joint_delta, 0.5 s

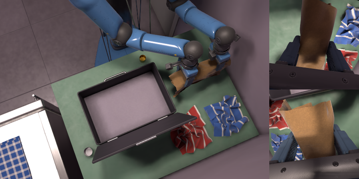R joints -47 24 89 -12 -108 -49, 461 124 203, 20 -7 -98, -98 -2 -20, 72. L joints 12 1 121 -1 -110 -100, 452 295 203, 20 5 -98, 98 2 20, 55. Torso joints 761. Base. Camera 674 -210 1339, -21 8 -97, 37 93 0

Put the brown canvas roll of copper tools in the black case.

R544436633488456442494 L397485551476480586494 B500500500
